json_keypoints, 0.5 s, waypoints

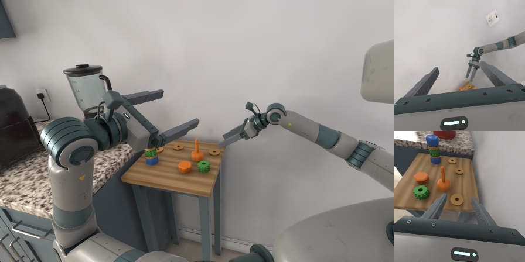R 743 9 935, 43 68 -59, 85 -53 0, 74. L 474 226 1210, 65 -76 -7, -71 -57 -42, 128. Base. Camera -33 251 1388, 89 -14 -44, -18 -98 -5
{"right": {"points": [691.2, -72.6, 1006.3, 702.9, 34.4, 935.3, 782.9, -15.9, 935.5]}, "left": {"points": [395.9, 316.6, 1218.9, 421.7, 183.8, 1179.2, 526.3, 268.0, 1241.6]}, "base": [0.0, 0.0, 0.000]}

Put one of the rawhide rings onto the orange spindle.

{"right": {"points": [685.9, -79.3, 998.8, 696.2, 27.9, 927.8, 776.8, -21.4, 927.9]}, "left": {"points": [396.0, 316.6, 1218.8, 421.9, 183.9, 1179.1, 526.4, 268.1, 1241.5]}, "base": [0.1, 0.0, 0.000]}
